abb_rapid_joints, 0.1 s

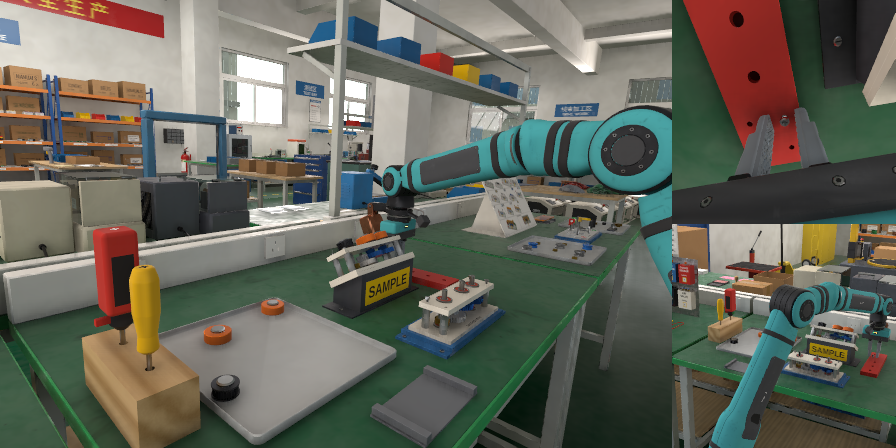R joints 38 26 78 0 75 -21, 727 -524 33, 0 0 -100, 31 95 0, 23. Camera 500 513 340, 36 -91 -19, -93 -37 4
MoveAbsJ [38.2,26.1,78.3,0.2,75.4,-20.5], vmax, fine, tool0;
g_MoveTo 22.9;

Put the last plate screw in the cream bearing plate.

g_MoveTo 0.0;
